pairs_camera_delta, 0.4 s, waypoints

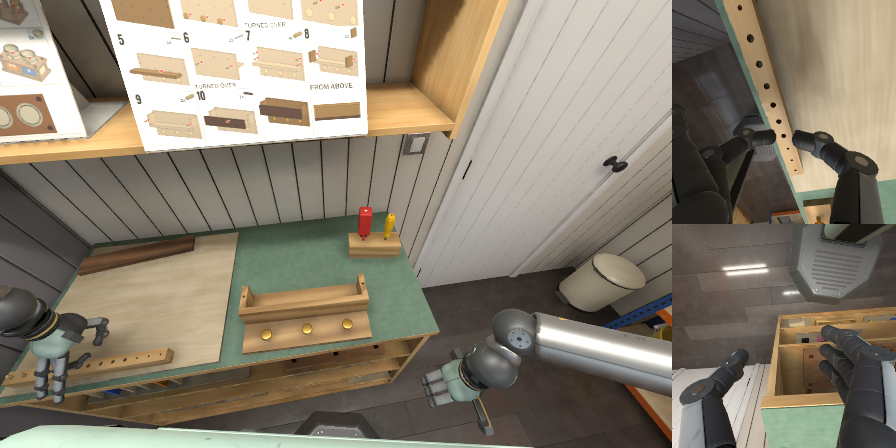R 288 420 623, 0 69 73, -99 11 -11, 83, tips 0 -51 145, 23 50 147, 0 49 147, -23 50 147. L -615 321 621, 0 70 71, 19 -70 69, 16, tips 0 18 129, 23 -102 129, 0 -16 130, -23 -103 129. Base. Head 2 47. Camera 1643, 0 -68 -73

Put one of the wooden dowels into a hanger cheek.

R: position x=+0 y=+0 z=+0 grip=+1 thumb thumb_x=+0 thumb_y=+0 thumb_z=+0 index index_x=+0 index_y=+0 index_z=+0 middle middle_x=+0 middle_y=+0 middle_z=+0 ring ring_x=+0 ring_y=+0 ring_z=+0 | L: position x=-144 y=+33 z=-11 rotation rx=-0.2 ry=+2.8 rz=+3.0 grip=-1 thumb thumb_x=+0 thumb_y=+0 thumb_z=+0 index index_x=+0 index_y=+0 index_z=+0 middle middle_x=+0 middle_y=-1 middle_z=+0 ring ring_x=+0 ring_y=+1 ring_z=+0 | base forward=+0 left=+0 turn_left=+0.0 | head pan=-0.1 tilt=+0.0
